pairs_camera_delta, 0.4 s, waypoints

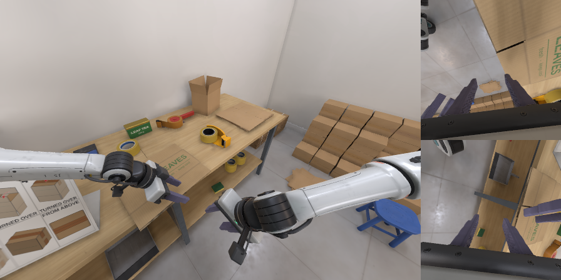R 20 258 475, -39 48 79, -67 -73 11, 60. L -112 196 543, 44 50 74, -51 -54 67, 70. Base. Camera 588, 0 -78 -63

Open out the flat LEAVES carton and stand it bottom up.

R: position x=+1 y=+0 z=+0 | L: position x=-1 y=+0 z=+0 rotation rx=+0.1 ry=+0.4 rz=+0.4 | base forward=+106 left=+9 turn_left=+10.0
